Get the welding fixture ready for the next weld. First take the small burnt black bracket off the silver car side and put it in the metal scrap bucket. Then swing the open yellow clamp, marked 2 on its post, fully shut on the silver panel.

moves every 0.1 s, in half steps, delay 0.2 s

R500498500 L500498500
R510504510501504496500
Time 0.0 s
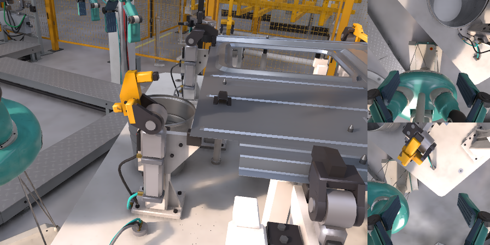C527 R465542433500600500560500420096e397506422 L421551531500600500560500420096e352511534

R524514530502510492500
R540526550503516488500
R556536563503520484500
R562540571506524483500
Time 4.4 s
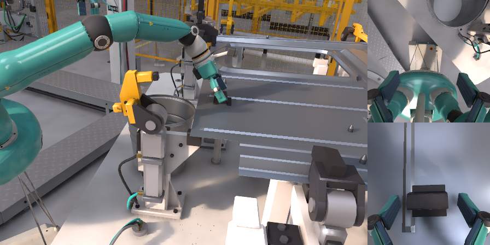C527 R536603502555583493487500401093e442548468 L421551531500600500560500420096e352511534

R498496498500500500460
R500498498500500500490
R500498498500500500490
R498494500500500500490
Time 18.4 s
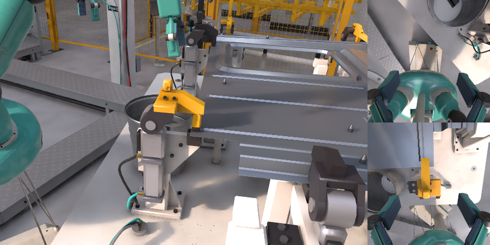C527 R497553448518598498486500401096e419515433 L421551531500600500560500420096e352511534

R498498500
hold
hold
hold
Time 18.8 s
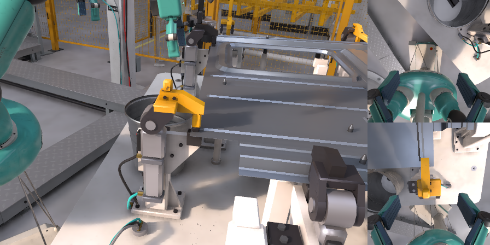C527 R496553448517598498486500401096e419515433 L421551531500600500560500420096e352511534

hold
hold
hold
hold
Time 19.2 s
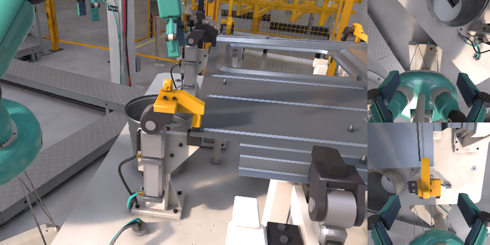C527 R496553448517598498486500401096e419515433 L421551531500600500560500420096e352511534

hold
hold
hold
hold
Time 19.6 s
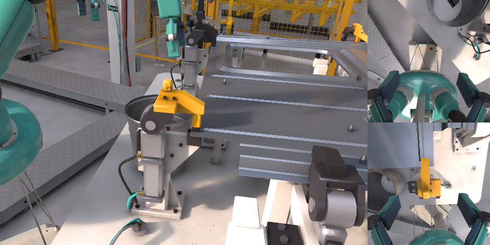C527 R496553448517598498486500401096e419515433 L421551531500600500560500420096e352511534

done
